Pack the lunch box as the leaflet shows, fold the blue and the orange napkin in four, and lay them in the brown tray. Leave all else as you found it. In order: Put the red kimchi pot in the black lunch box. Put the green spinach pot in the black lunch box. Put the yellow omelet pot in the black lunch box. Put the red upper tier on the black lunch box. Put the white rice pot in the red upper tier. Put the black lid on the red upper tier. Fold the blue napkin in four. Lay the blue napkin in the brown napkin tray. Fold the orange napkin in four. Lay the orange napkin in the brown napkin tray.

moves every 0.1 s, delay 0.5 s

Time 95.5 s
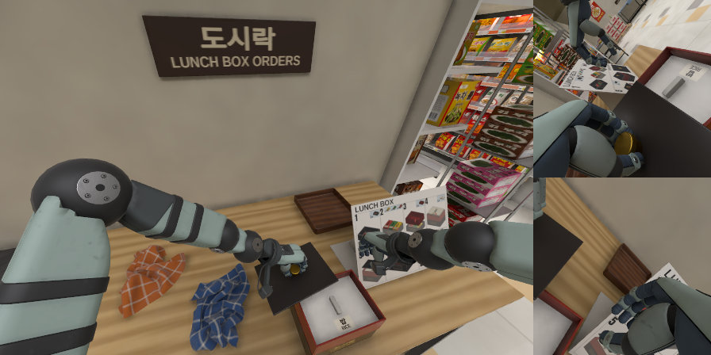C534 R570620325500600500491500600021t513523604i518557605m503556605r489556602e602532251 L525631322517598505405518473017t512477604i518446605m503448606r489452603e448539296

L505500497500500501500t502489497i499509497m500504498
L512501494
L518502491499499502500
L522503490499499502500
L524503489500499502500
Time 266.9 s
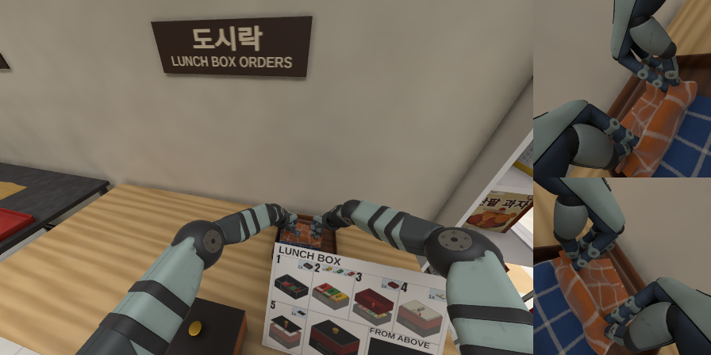C534 R549656370485597483494516598001t511531604i519540605m504550605r489539602e579573295 L526654376509599495446501416000t509459601i520461605m503446604r489458602e469577305

R498504493496500501500 L497503493
hold
R500499499500500500500
hold
Rt503515495
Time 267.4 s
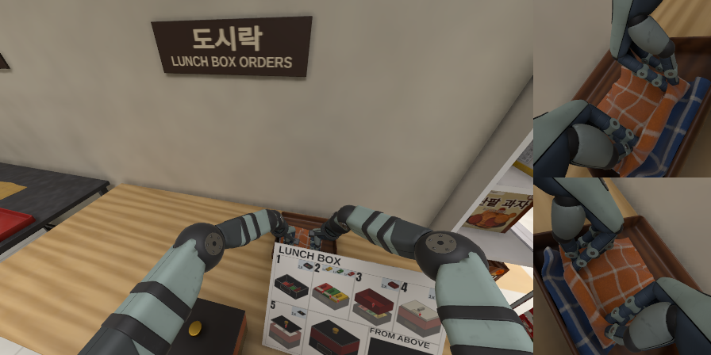C534 R547663361481592466493534594001t511531604i519540605m504550605r489539602e577576296 L524662367505598479447485417000t509459602i520461605m503446604r489458602e469579305

Rt503509497i498497499m500500499r500504501 Lt504500500i497502499m500499500r500496500
Rt502498499i500508500m500505500r500509500 Lt504512502i498491501m500497501r500490500
Rt502490500i500516501m500509501r500518500 Lt504520503i499484501m500496501r500486500
Rt502487500i500517500m500508501r500513500 Lt505521503i499482501r501490500
Ri499514500r501508499 Lt502515501i499486499r500491500
Rt500496500i499506499r500505500 Lt500506500i499494499m500499500r500495500
Ri499501500 Lt500501500
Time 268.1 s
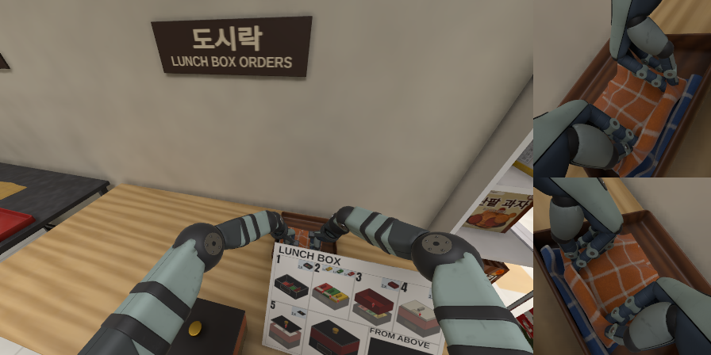C534 R546664360480591464492536593002t511531604i519541605m504550604r489541603e577576296 L524663366505597478447484417000t508459602i519460605m503445604r489456602e468579305

R499498498r500503500
R499494498 L498495499t500499500
R500489498 L497489499i500500501
R501483498 L496482499
R502479498 L496479498
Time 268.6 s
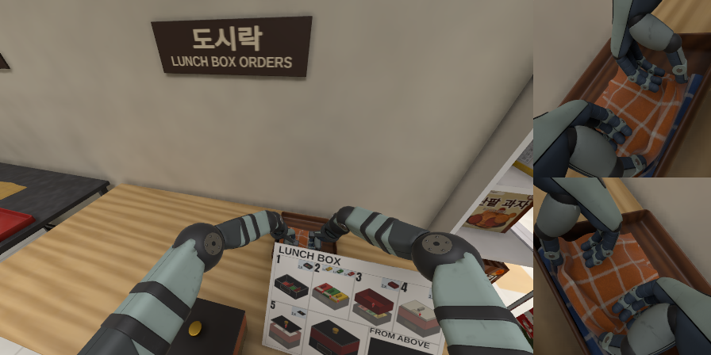C534 R547664360480591464492536593027t513520604i518559605m504559605r490557602e577576296 L524662366505597478447484417027t513481604i518441605m503442605r489442602e468579305

R503476498 L496478499501501500500
R503475497 L497480500502502500500
R505474496502499497500 L499485501506504499500e494493501
R507472495505498494500e507483493 L501490502509506499500e491497502
R509470492507497492500 L502494503511507498500e493500502
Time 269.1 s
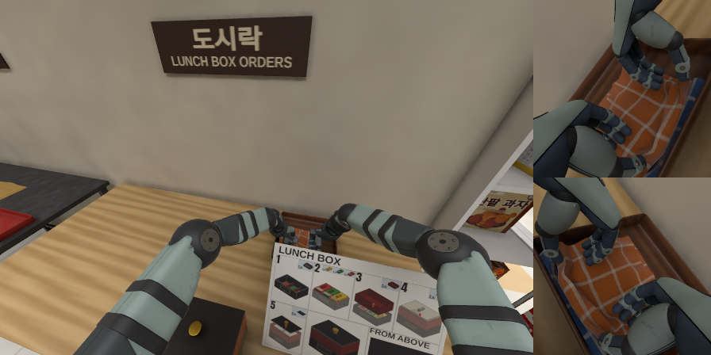C534 R547659360480591464492535593026t513520604i518558605m504559605r490559602e579572295 L523657366505597478446484417026t513480604i518441606m503442605r489441602e466574305

R510469491508496490500 L503496503513509498500
R510471491508496490500 L502497504514509498500
R508476493507496491500 L503497504514509498500
R505485495505498494500 L503498503513509498500
R502493497 L502498503512508498500
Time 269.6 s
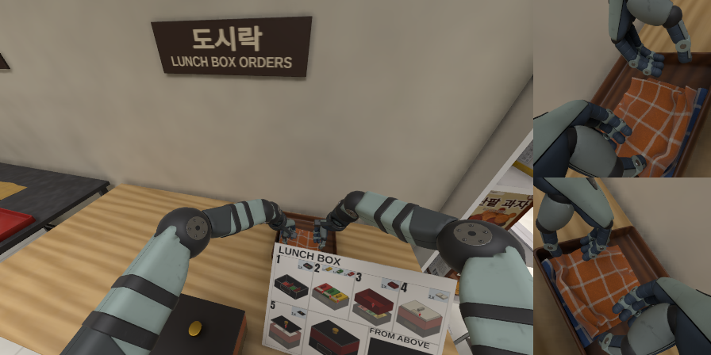C534 R550645358486594468493531595026t513520604i518558605m504559605r490559602e584562290 L523650368505599488441493420026t513480604i518441606m503441605r489441602e462569306

R500497499501500499500 L502498503510506498500
L501498502507505498500
L500499500504503499500
hold
hold
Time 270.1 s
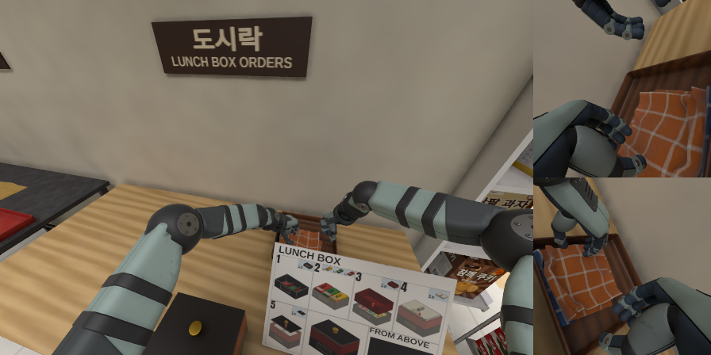C534 R555633356501598479491521597026t513520604i518558605m504559605r490559602e587553286 L525648371508599512428514432026t513480604i518441606m503441605r489441602e459568307

hold
hold
L498499499
R498500499 L497499499
hold
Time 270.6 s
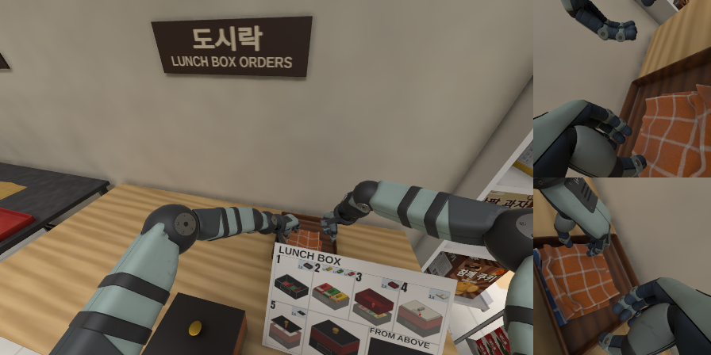C534 R555633356502598480491520597026t513520604i518558605m504559605r490559602e586553285 L526648372511597520425521438026t513480604i518441606m503441605r489441602e458568307

R498499499
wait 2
R498499499 L498499499
R496499500500499500500 L496499499 B500500497
R493499501500498500500 L492499499500499500500 B500500494
R490499502500498500500 L489499500500498500500 B500500491
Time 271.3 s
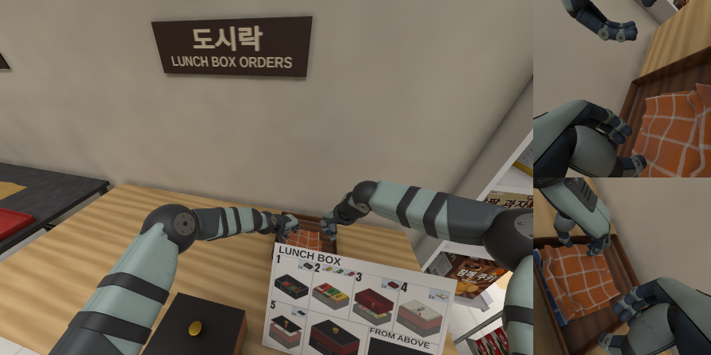C534 R555633356502598480491521597026t513520604i518558605m504559605r490559602e586553286 L525648372511597520425521438026t513480604i518441606m503441605r489441602e458568307

R488499503500498500500 L486499501500497500500 B500500489
R485499504500497500500 L483499501500497500500 B500500486
R482499504500497500500 L481499501500497500500 B500500484
R480499504500496500500 L479500500500497500500 B500500482
R479500504500496500500 L477500500500496500500 B500500480
R477500505500496500500 L476499500500495500500 B500500478
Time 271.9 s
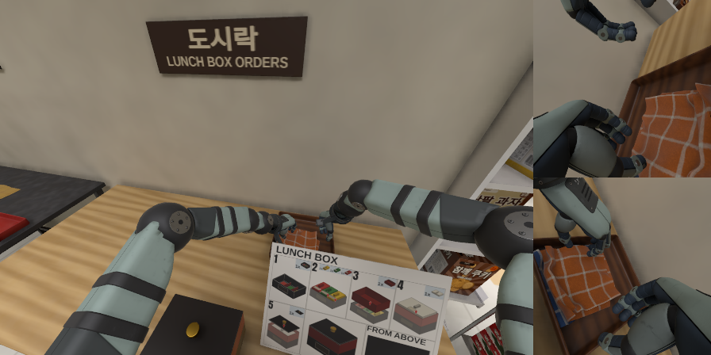C534 R551633357502598479488521597026t513520604i518558605m504559605r490559602e583553287 L521648373510597520426521436026t513480604i518441606m503441605r489441602e455567307

R476499505501496500500 L475499500500495500500 B500500478
R476499505501495500500 L473499500500496500500 B500500477
R476499504500495500500 L473499499500496500500 B500500477
R476499503500495500500 L474499499500495500500 B500500477
R476499503500496500500 L475499498500495500500e482500498 B500500478
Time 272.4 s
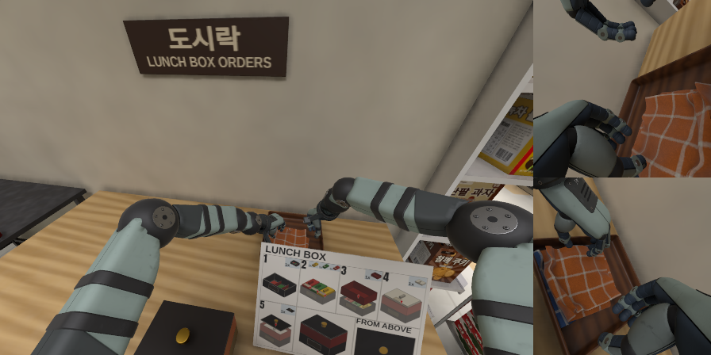C534 R541633361504598479481521596026t513520604i518558605m504559605r490559602e575554291 L510648374509597521431521431026t513480604i518441606m503441605r489441602e448564307

R478500502500496500500 L477499498500496500500 B500500479
R479499502500496500500 L478499498500496500500 B500500481
R482499501501496500500 L480500497500497500500 B500500482
R484500500501497500500 L483499497500497500500 B500500484
R486500500500498500500 L486499497500497501500 B500500486
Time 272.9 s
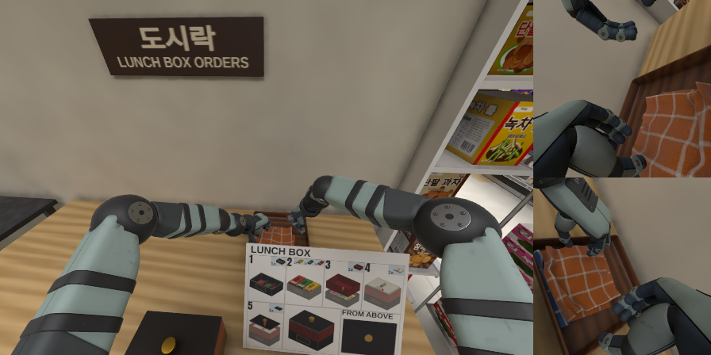C534 R528633364506598480473521594026t513520604i518558605m504559605r490559602e565555294 L496648374507597521437521425026t513480604i518441606m503441605r489441602e439562306

R489499500500498500500 L489499498 B500500489
R492499499500498500500 L492499498500499500500 B500500492
R496499499 L495499498 B500500495
R498499499 L498499499500499500500
L500499499
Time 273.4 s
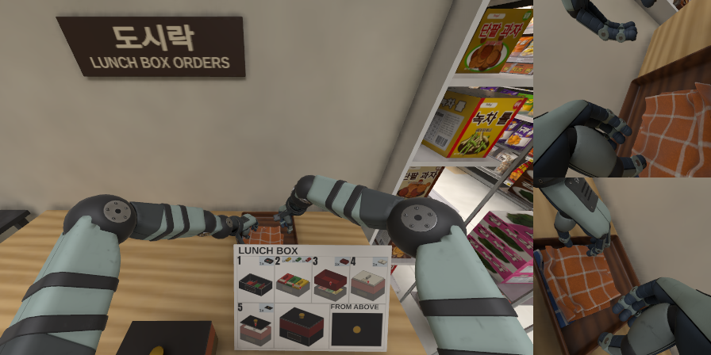C534 R518633365507598480467521592026t513520604i518558605m504559605r490559602e557557296 L486648374506597522442521421026t513480604i518441606m503441605r489441602e432560304

hold
hold
L506506502
L512514506500500499500
L517521509
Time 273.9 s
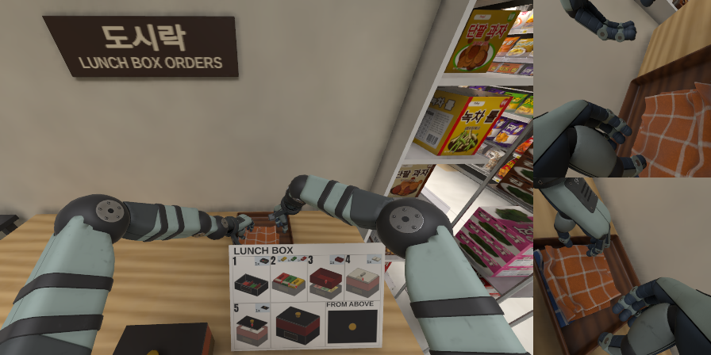C534 R516633366508598480465521591026t513520604i518558605m504559605r490559602e555557296 L483648374505597522443521420026t513480604i518441606m503441605r489441602e431560304

L519525511
L514526508500500500500
L508523503
L502519500
L500515498
L499511498
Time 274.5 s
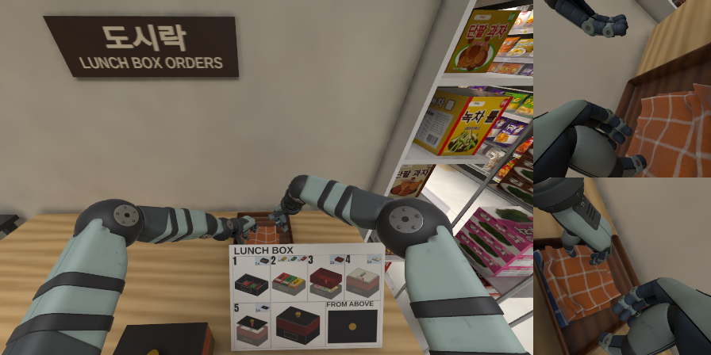C534 R516633366508598481466521592026t513520604i518558605m504559605r490559602e555557296 L489655377506598521443521420026t513480604i518441606m503441605r489441602e438568307

L500508499
hold
hold
hold
hold
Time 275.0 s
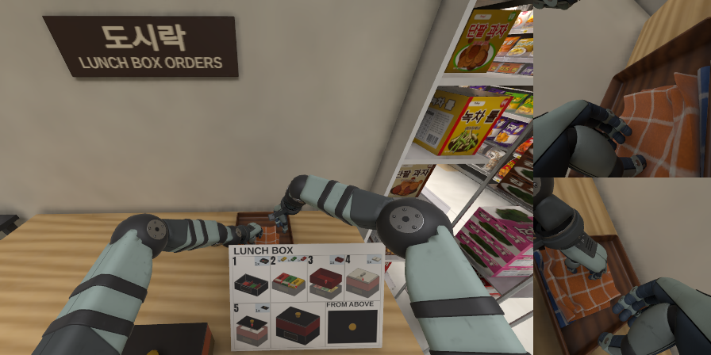C534 R516633366508598481466521592026t513520604i518558605m504559605r490559602e555557296 L491666379506598521443521420026t513480604i518441606m503441605r489441602e441577308

hold
L502499499
hold
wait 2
L500501498
L500503498
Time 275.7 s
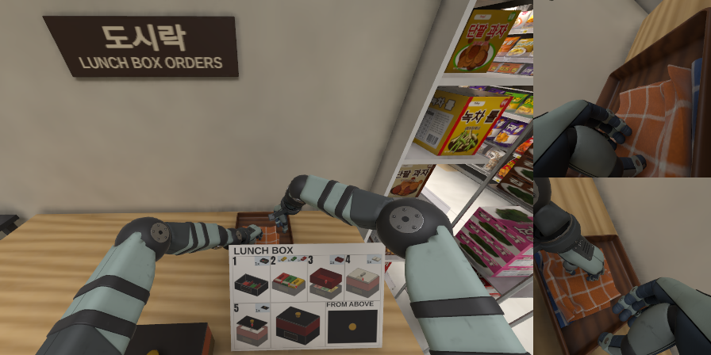C534 R516633366508598481466521592026t513520604i518558605m504559605r490559602e555557296 L491668379506598521444521420026t513480604i518441606m503441605r489441602e442578308

L500503499
hold
hold
L500501502
L501501506
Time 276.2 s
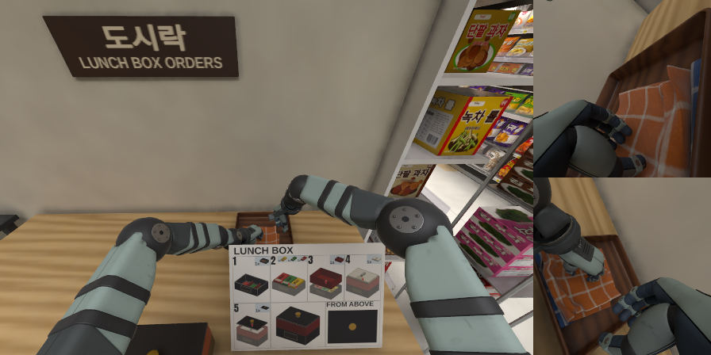C534 R516633366508598481465521592026t513520604i518558605m504559605r490559602e555557296 L492668379506597521444521420026t513480604i518441606m503441605r489441602e442578309

L501501508
L501501509
L500501509t500501501
L500501509
L500501509
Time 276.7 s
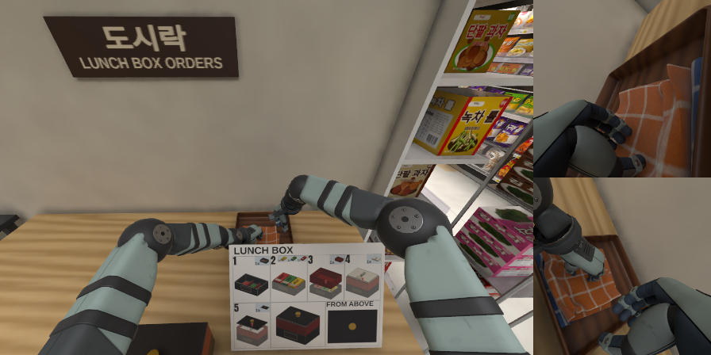C534 R516633366508598481465521592026t513520604i518558605m504559605r490559602e555557296 L492668381506598521444521420026t513480604i518441606m503441605r489441602e443580309

L500502509
L500502510
L500502510t499500500
L500502508
L500502506
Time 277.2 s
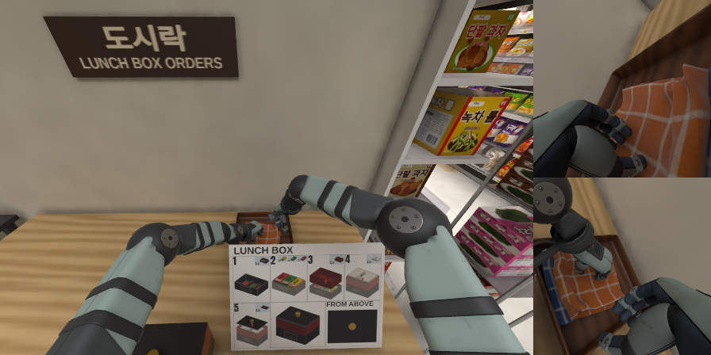C534 R516633366508598481465521592026t513520604i518558605m504559605r490559602e555557296 L492668386506598521443521420027t513481605i518441606m503441605r489441602e446583309

L500502504
Lt499499499
hold
hold
hold
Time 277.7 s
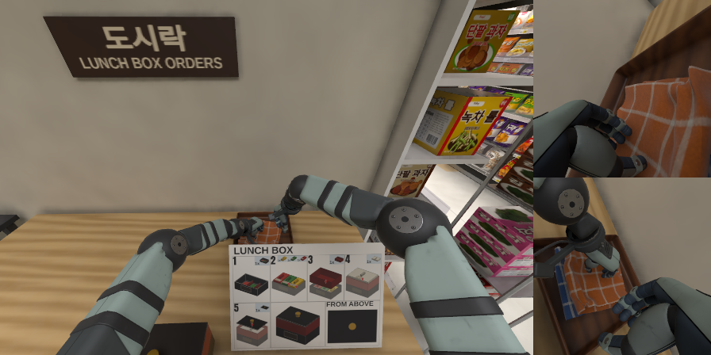C534 R516633366508598481466521592026t513520604i518558605m504559605r490559602e555557296 L493668391506598521443521420027t513481605i518441606m503441605r489441602e449588309

L500496497499500499500t500504500i500497499m500497500r500497500
L500490496497499499500
L500482495495497499500t500504500i500498500
L500477493493496499500
L502477488490496499500t501500500
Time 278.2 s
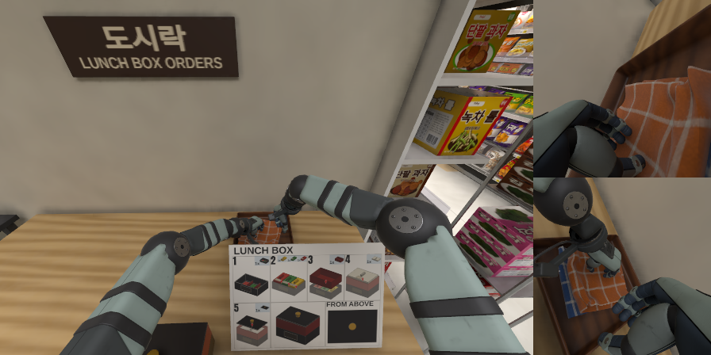C534 R516633366508598481465521592026t513520604i518558605m504559605r490559602e555557296 L493668392506598521444521420026t512480604i518441606m503441605r489441602e449588309

L503482483486495500500
L504486480484495500500
L505489478483495500500
L505490476482495500500
L504491477483495500500
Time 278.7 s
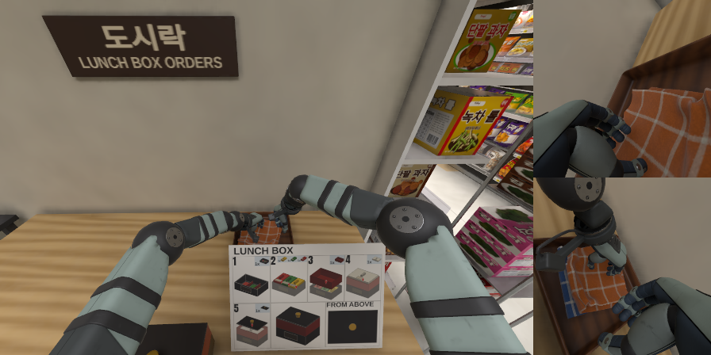C534 R516633366508598481466521592026t513520604i518558605m504559605r490559602e555557296 L493660388507599510448513415032t512483604i518439605m503439605r489438602e448579309

L503492481487496500500
L503494486490497500500
L502497492
hold
L499499499
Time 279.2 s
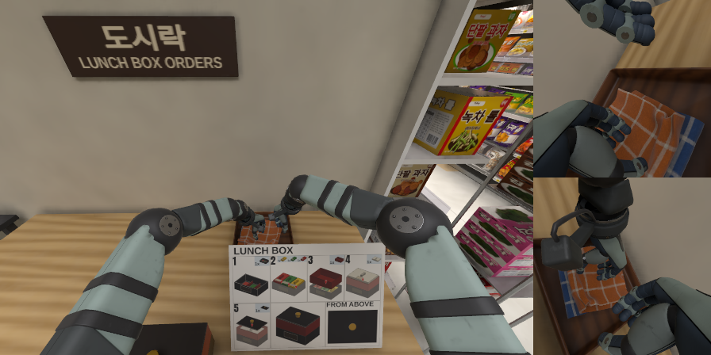C534 R516633366508598480466521592026t513520604i518558605m504559605r490559602e555557296 L495654376508598480457485411032t513483604i518439605m503439605r489438602e450571308

hold
hold
hold
L501506499500499500500
L502513499499498500500
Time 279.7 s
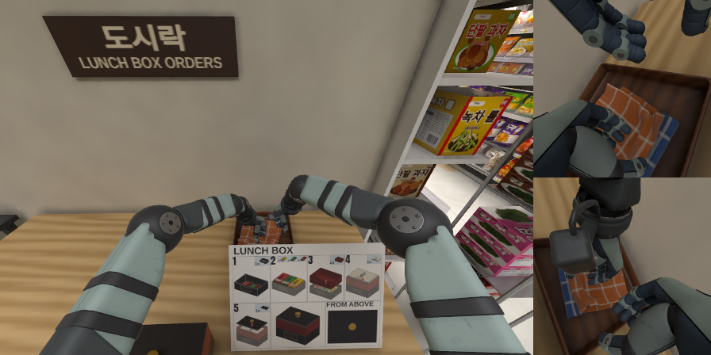C534 R516633366508598481465521592026t513520604i518558605m504559605r490559602e555557296 L496653372508595471459477412032t513483604i518439605m503439605r489438602e450569308

L502518499499498501500
L502519500500497501500
L502518499
L501514498
L500510498
L500508498
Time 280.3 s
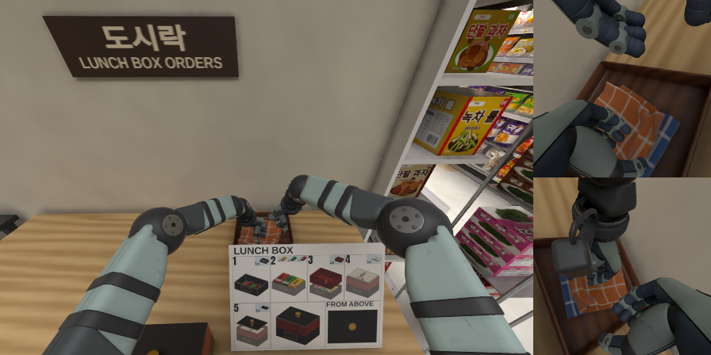C534 R516633366508598481466521592026t513520604i518558605m504559605r490559602e555557296 L496657373508595470460476411032t513483604i518439605m503439605r489438602e452573308

hold
hold
hold
Li500502500m500501500r500502500
Lt500496501i500505500m500505500r500506500
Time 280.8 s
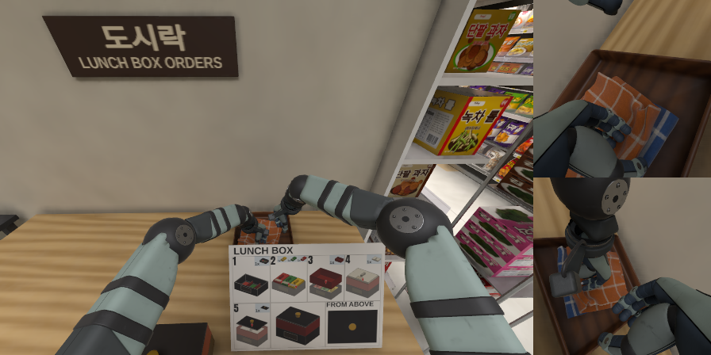C534 R516633366508598481465521592026t513520604i518558605m504559605r490559602e555557296 L497665373509595471463476410032t513483604i518439605m503439605r489438602e454579308

Li500506500
Lt500496500i500506500m500505500r500506500
Lt500495500i500506500m500505500r500506500
Lt500495500i500506500m500505500r500506500
Li500506500m500505500r500506500
Lt500495500i500506500m500505500r500506500
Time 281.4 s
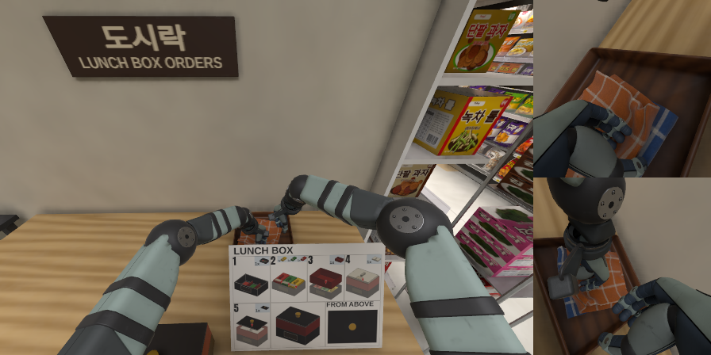C534 R516633366508598481466521592026t513520604i518558605m504559605r490559602e555557296 L497666373508595471463476410025t513481605i518443606m503442605r489443602e454580308

Lt500495500i500506500m500505500r500506500
Lt499494500i500507500m500505500r500506500
Lt499494500i500507499m500505500r500506499
Lt500493500i500507499m500506500r500506499
Lt500493499m500506499r500505500
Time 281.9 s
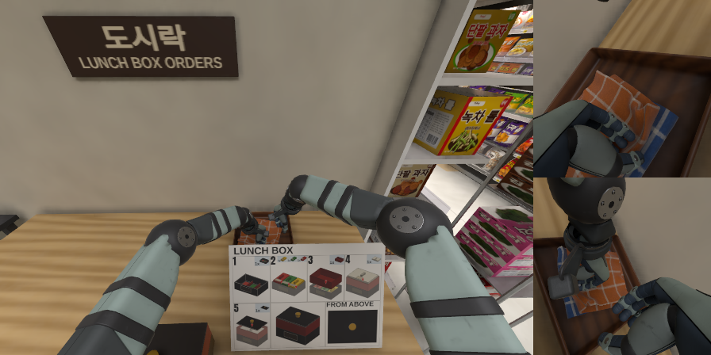C534 R516633366508598481466521592026t513520604i518558605m504559605r490559602e555557296 L497666373508595471463476410011t513475605i518452606m503449605r489451603e454580308

Lt500491499m500506500
Lt500494499i499501500m500502500
Lt500489497i499505499m500502499
Lt501483494i499509496m500504497
Lt501480492i499512495m501505497
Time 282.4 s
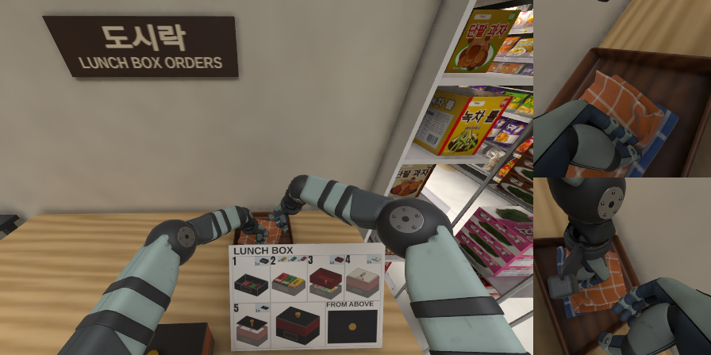C534 R516633366508598481465521592026t513520604i518558605m504559605r490559602e555557296 L497666373508595471463476410000t513469606i518458605m503457606r489460602e454580308

hold
L499496498
L499492497
L499489496i496511496
L499488494
L498489491
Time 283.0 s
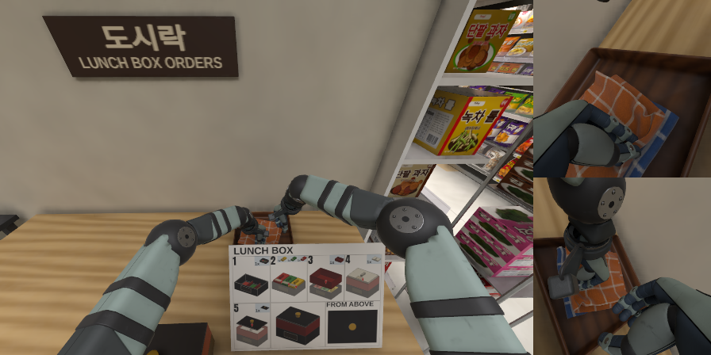C534 R516633366508598481466521592026t513520604i518558605m504559605r490559602e555557296 L497666373508595471463476410000t514467606i520456606m503458605r489462602e454580308

L498490489499500500500e493493500
L498493487498500500500i499512495e493495500
L498496487e494496500
L499502489499500500500
L499507491
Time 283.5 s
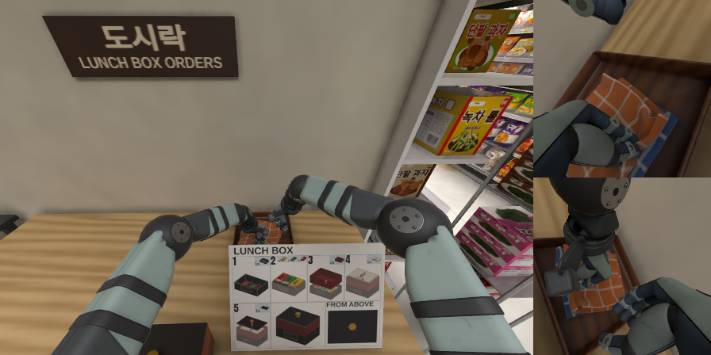C534 R516633366508598481465521591026t513520604i518558605m504559605r490559602e555557296 L496662371508595471463476410000t513467605i518456606m504458606r489462602e452574308

L499510492498500500500
L499508494
L500504496
L500501498
hold
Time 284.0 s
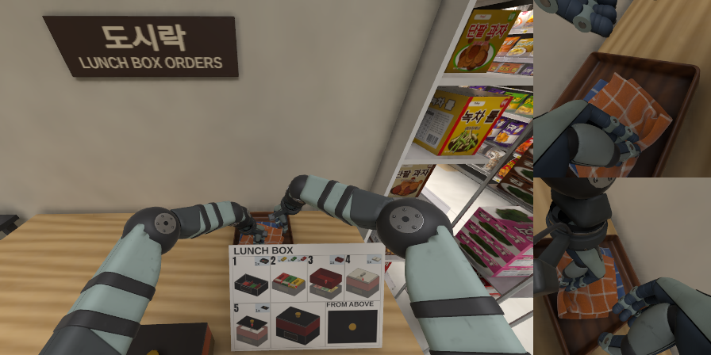C534 R516633366508598481466521592026t513520604i518558605m504559605r490559602e555557296 L495660366508595469463474411000t514466605i520456606m504458606r489462602e448571308

hold
hold
Lt500488495i497507497m500501498r500496500
Lt499500498i498498499m499493499r500489500
Lt499509499i499489500m499489500r500485500
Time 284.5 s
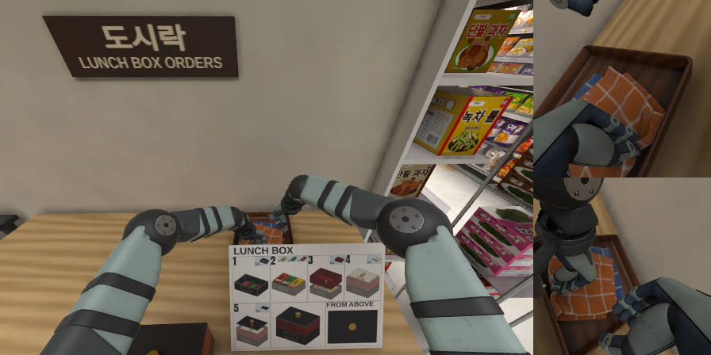C534 R516633366508598481465521592026t513520604i518558605m504559605r490559602e555557296 L495664364508594467463473411000t514466605i520456606m504458606r489462602e448573308

Lt499512500i499488500m500487501r500489500
Li499490499r501492500
Lt500505500i499496499m500496500r500495500
Lr500497500
hold
L499494498
L499488498
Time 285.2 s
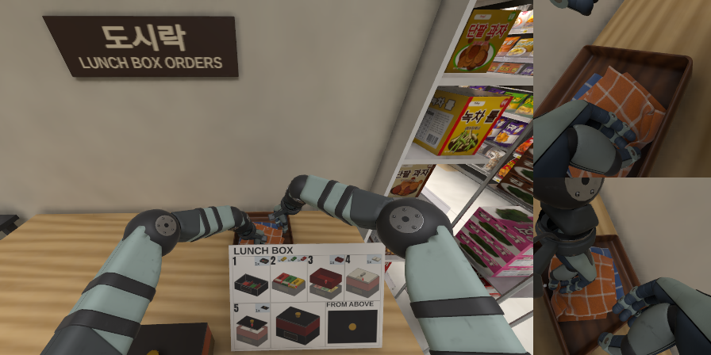C534 R516633366508598481466521592026t513520604i518558605m504559605r490559602e555557296 L495664364508594467463473411016t512474604i518446606m503446606r489448602e448573308

L499482498
L498477498
L494473499501500500500
L490472500502500500500
L483471501503501500500
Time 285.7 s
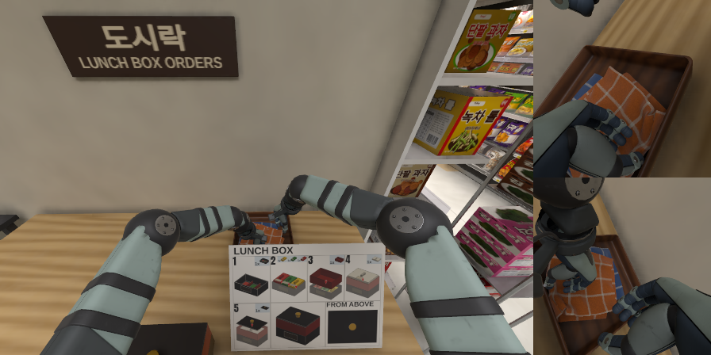C534 R516633366508598480465521591026t513520604i518558605m504559605r490559602e555557296 L495662364508594467463473411020t513477604i518444605m503444605r489444602e447571308

L475470502504502500500
L471469502505502500500
L469469502505502500500
L469470502505502500500
L470471502505502500500
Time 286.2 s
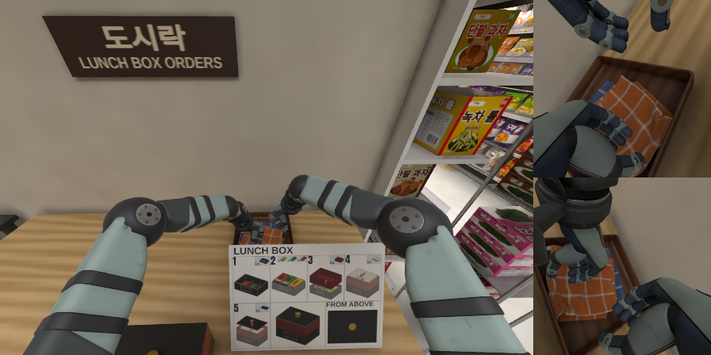C534 R516633366508598481465521592026t513520604i518558605m504559605r490559602e555557296 L492649364508595469463475411020t513477604i518444605m503444605r489444602e441560305

L476476502504501500500
L483482501503501500500
L491490500
L498496499501500500500
hold
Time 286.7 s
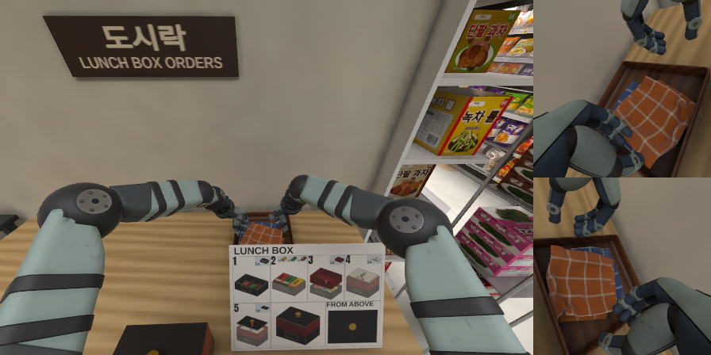C534 R516633366508598481465521591026t513520604i518558605m504559605r490559602e555557296 L476633367508597478459483410020t513477604i518444605m503444605r489444602e428549299

hold
hold
hold
R505492495502500501500t500497500i500504500m500503500r500503500 L498493495502500500500t500504500i500497500m500496500r500496500e494500498
R510484491504500502500t500493500i500507500m500507500r500507500 L496487490504499500500t500507500i500493500m500493500r500493500
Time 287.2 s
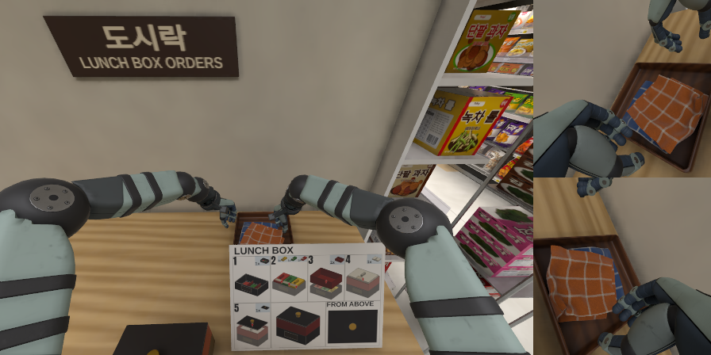C534 R516633366508598480466521592026t513520604i518558605m504559605r490559602e555557296 L469627368508598482458487410020t513477604i518444605m503444605r489444602e425547296

R516476486506500502500 L493480484506498501500t500509500i500491500m500491500r500491500
R519470482508500503500 L491475480507498501500t500507500
R521467481508500504500 L490472479507498501500
R521467481508500504500 L490472479508497501500
R521467482509500504500 L490472480508497501500
R521467482509500503500 L489473479508498502500
